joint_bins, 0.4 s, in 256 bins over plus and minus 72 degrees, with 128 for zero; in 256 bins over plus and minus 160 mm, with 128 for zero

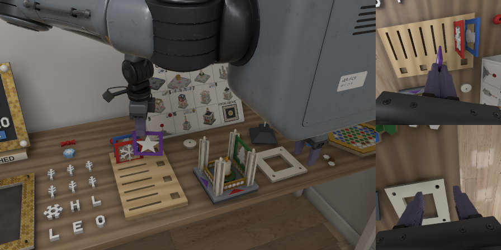R joints 66 60 -122 120 -45 -35 49, 240 -289 66, 0 0 -100, -100 1 0, 56. L joints 91 40 -120 108 -61 -10 44, 428 221 180, 3 1 -100, 93 -38 2, 5. Torso joints 672. Base. Camera -377 420 749, 76 -34 -55, -40 -92 2

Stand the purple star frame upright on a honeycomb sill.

128 128 128 128 128 128 128 152 136 113 131 149 120 126 115 0 128 128 128 128
